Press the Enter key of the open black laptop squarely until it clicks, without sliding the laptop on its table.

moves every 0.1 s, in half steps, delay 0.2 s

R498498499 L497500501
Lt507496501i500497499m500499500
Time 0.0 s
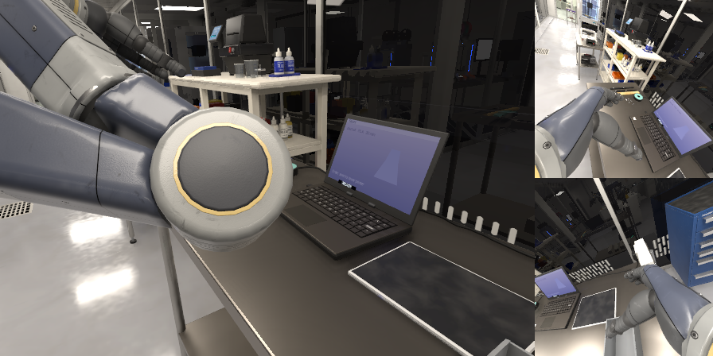C520 R571533283478551583597508521096t515488623i521606624m504606625r487607622l472604602e511568222 L463502375573558537543503410096t515512623i521394624m504394625r487393622l472396602e489522305

Lt537474501i501491496m500491499r500496499
L497498498t558443487i503475486m500478495r499487495l497496497
Lt550418467i505470479m500461483r497472485l494491493
Lt510412453i505472478m500465479r496470480l490484486
Lt485439464i503484485r496479484l491484485
Li501495495m501491491l494492492
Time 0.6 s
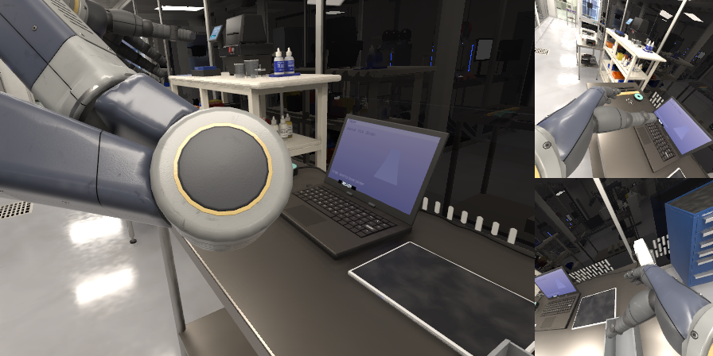C520 R571533283478551583597508521096t515488623i521606624m504606625r487607622l472604602e511568222 L463502375573558537543503410074t575460612i524373613m504369620r486378616l470393601e489522305

Lt489491496i498503503m500498499r499498498
Lt496506506i493527521m500520515r500511509l499501501
Lt492521512i491559528m499575520r503554520l502523512
Lt482535511i493579519m501602485r506592496l511562506
Lt470543500i497562506m503580455r507585457l515575477
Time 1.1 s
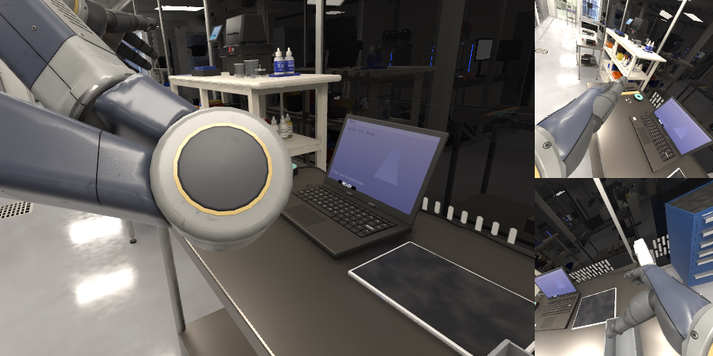C520 R571533283478551583597508521096t515488623i521606624m504606625r487607622l472604602e511568222 L463502375573558537543503410026t559400578i524366607m504352608r483360603l461382592e489522305

Lt472537495m502534454r505545448l511551457
Lt482523494i501511498l507517466
Lt491510496i500503499m500501494l503502487
Lt497502497i500502499r500500497l501500495
L510508504502504504500t498501499i500504499m500500499e497514482
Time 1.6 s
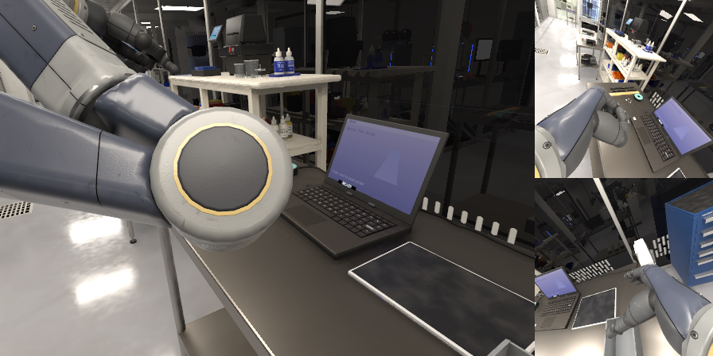C520 R571533283478551583597508521096t515488623i521606624m504606625r487607622l472604602e511568222 L463502375573558537543503410000t525452584i517446626m506456576r490460569l477461565e489522305

L529520506506508509500t499501499e489538460
L554534512511512513500t499501499
L576546518514516520500i500501500
L588556521515520521500
L590560522517520522500
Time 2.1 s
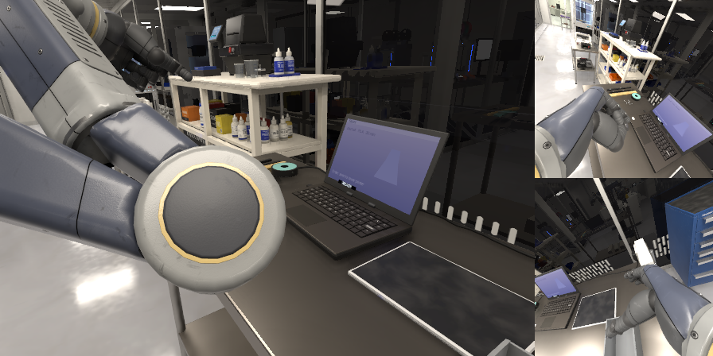C520 R571533283478551583597508521096t515488623i521606624m504606625r487607622l472604602e511568222 L470506376571561535538509408000t522456581i517451625m506456574r490460566l478461560e487530299

L587562523515520521500
L585564522515520521500
L584566523515518518500e450554490
L586566524515516518500e456540495
L584566523515516518500
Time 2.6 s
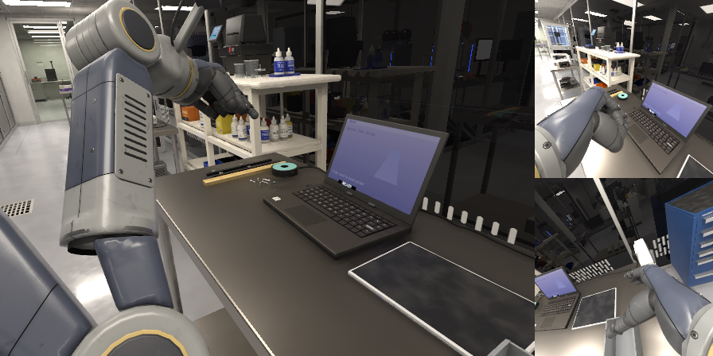C520 R571533283478551583597508521096t515488623i521606624m504606625r487607622l472604602e511568222 L494523382563570532516528405000t521456581i517453624m506456574r490460566l478461560e472554292

L582568522513516517500
L581570524511516516500
L580572526512514515500
L579574525512514515500
L577574524511512513500
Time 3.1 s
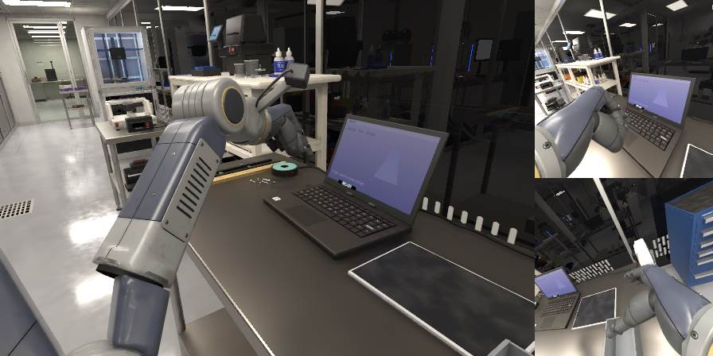C520 R571533283478551583597508521096t515488623i521606624m504606625r487607622l472604602e511568222 L517542389556577531495540409000t521456581i517453624m506456574r490460566l478461560e463563293

L574574524511512513500
L573576523510512511500
L565572523508510510500
L554564519507508507500
L541548513506506506500
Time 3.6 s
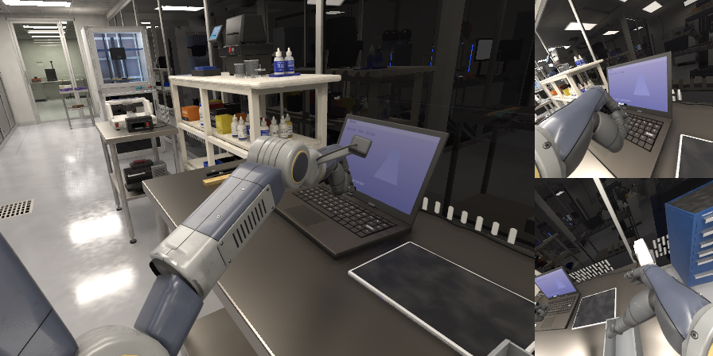C520 R571533283478551583597508521096t515488623i521606624m504606625r487607622l472604602e511568222 L538563396549581532479547414000t521456581i517453624m506456574r490460566l478461560e463563299

L527532509504504505500
L513516506503502502500
L503506502
hold
hold
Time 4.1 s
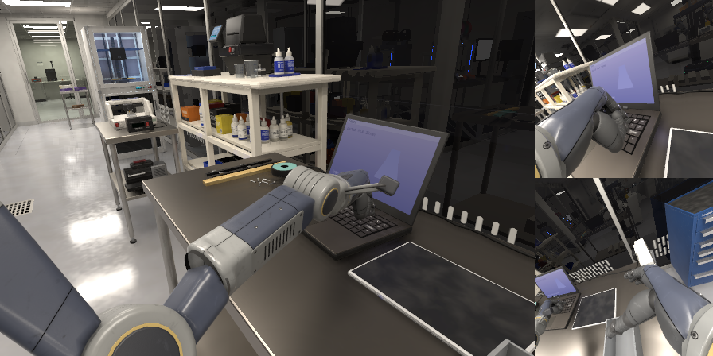C520 R571533283478551583597508521096t515488623i521606624m504606625r487607622l472604602e511568222 L548576399546583533472549417000t521456581i517453624m506456574r490460566l478461560e466561303

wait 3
L495496501
hold
L496498500
hold
hold
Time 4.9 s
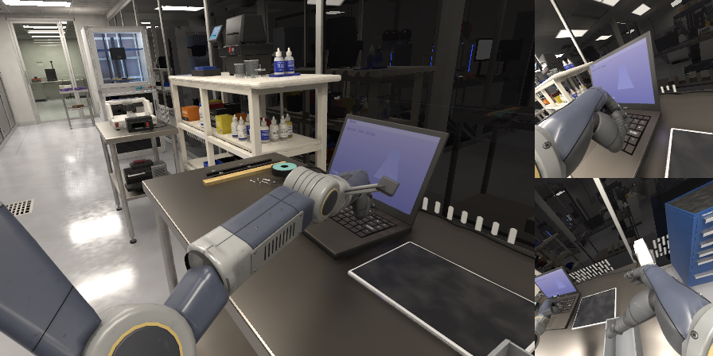C520 R571533283478551583597508521096t515488623i521606624m504606625r487607622l472604602e511568222 L548576400546582533472549418000t521456581i517453624m506456574r490460566l478461560e466561303

L498512499
L498524499e502498497
L498528499
L499522497
L498518499
L498514499
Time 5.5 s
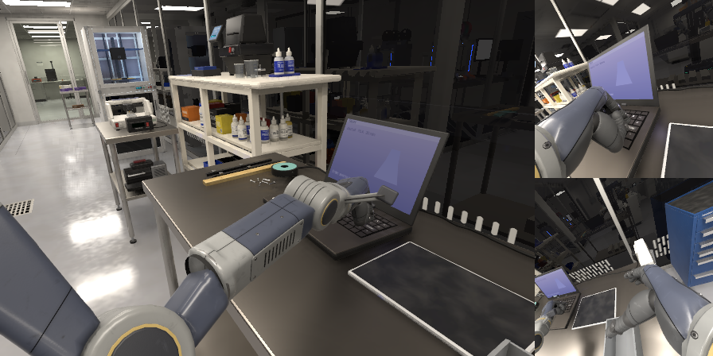C520 R571533283478551583597508521096t515488623i521606624m504606625r487607622l472604602e511568222 L548580399546582533472549418000t521456581i517453624m506456574r490460566l478461560e465561302

L497510501
L497510501
hold
hold
R497500501 L496482500i500498501
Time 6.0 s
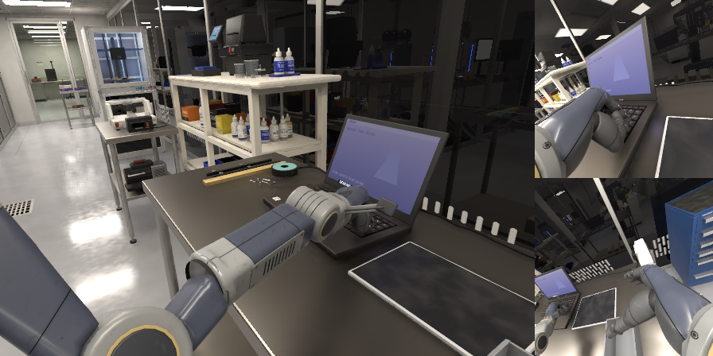C520 R571533283478551583597508521096t515488623i521606624m504606625r487607622l472604602e511568222 L548584399546582533472549418000t521456581i517453624m506456574r490460566l478461560e465562302

L492460498
L486432492
L478414486
L466410479i500501500
L457416474
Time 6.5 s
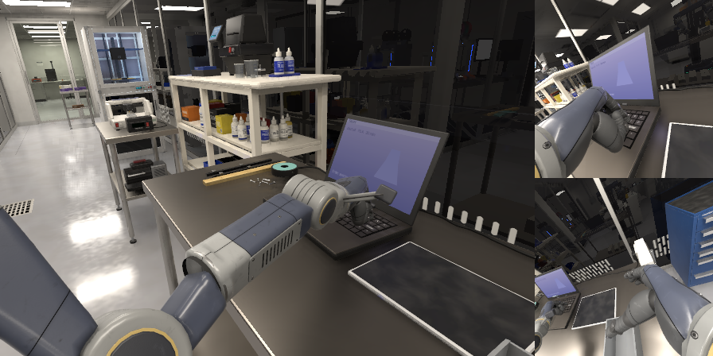C520 R571533283478551583597508521096t515488623i521606624m504606625r487607622l472604602e511568222 L547576399546582533472549418000t521456581i517451625m506456574r490460566l478461560e465562302

L450424470
L447432468e497502482
L454448472
L463464480
L478480489
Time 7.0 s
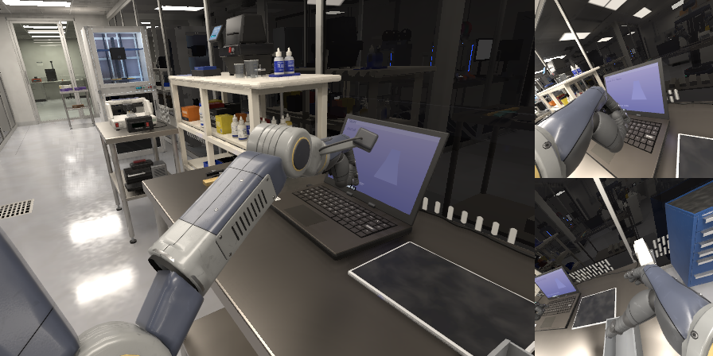C520 R571533283478551583597508521096t515488623i521606624m504606625r487607622l472604602e511568222 L535555391546582533472549418000t521456581i518453624m506456574r490460566l478461560e463563298

R497498501
hold
hold
Li500498501
Lt499499508i499490503m500500504r500500501
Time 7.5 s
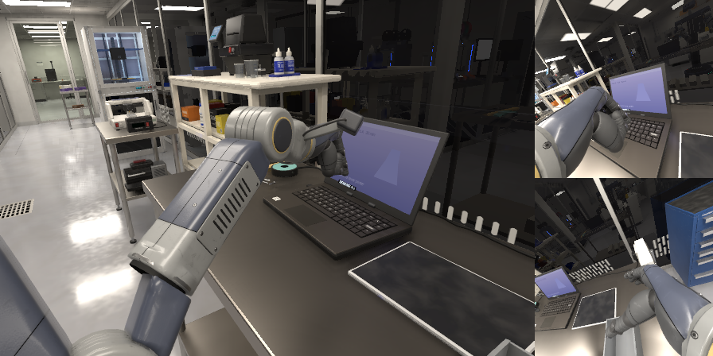C520 R571533283478551583597508521096t515488623i521606624m504606625r487607622l472604602e511568222 L531550389546582533472549418000t521456581i518453624m506456574r490460566l478461560e462564296

Lt498507528i499473505m499497520r500502513l501502505
Lt495531542i501455502m498477542r498490539l500499526
Lt495550533i503456498m498446544r496453553l497475546
Lt496548515i503473497m499448529r496436540l493440537
Lt499526501i503484496m500465508r500452516l494438515
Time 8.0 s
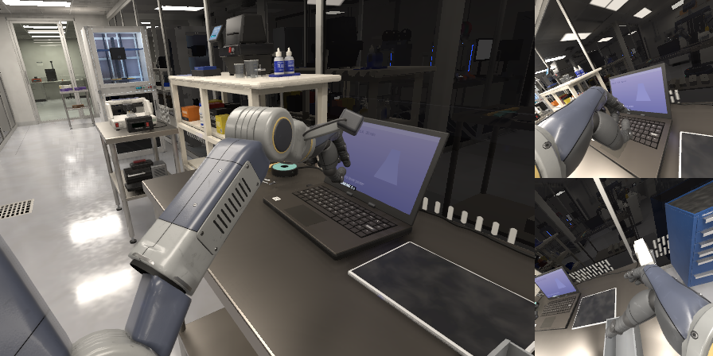C520 R571533283478551583597508521096t515488623i521606624m504606625r487607622l472604602e511568222 L531550389546582533472549418026t518472617i517417629m505445608r489458594l479464578e462564296

Lt500511499i502493498m500483500r501478500l498463498
Lt500505499m500491499r501489498l501487495
Ll501494497
hold
hold
